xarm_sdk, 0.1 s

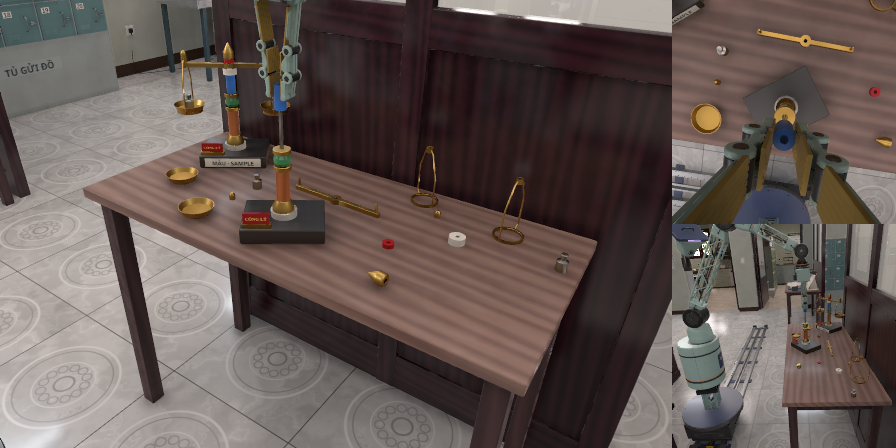R 777 -117 1080, 5 2 -100, -15 -99 -3, 22. Base. Camera -106 -638 1365, 79 35 -50, 42 -91 2
arm.set_servo_cartesian([777.0, -116.9, 1079.9, -178.3, -2.7, -8.8])
arm.set_gripper_position(108)
base.move(0.0, 0.0, 0.0)

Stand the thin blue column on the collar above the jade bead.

arm.set_servo_cartesian([777.0, -116.9, 1052.9, -178.2, -2.7, -8.8])
arm.set_gripper_position(93)
base.move(-0.1, -0.1, 0.0)
